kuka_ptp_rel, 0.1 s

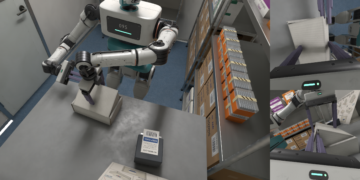R joints 17 39 -18 97 129 -72 -47, 422 -89 128, -1 100 0, 85 1 -53, 10. L joints 101 5 -98 65 113 -94 -30, 474 1 124, -20 -1 -98, -98 -2 20, 112. Torso joints 337. Base. Camera 906 330 786, -62 -18 -77, -36 93 7

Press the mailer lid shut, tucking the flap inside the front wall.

R: PTP_REL {A1 -0.32, A2 1.01, A3 1.25, A4 -0.66, A5 1.11, A6 -1.48, A7 -0.36}
R: GRIP(10.1)
L: GRIP(110.8)
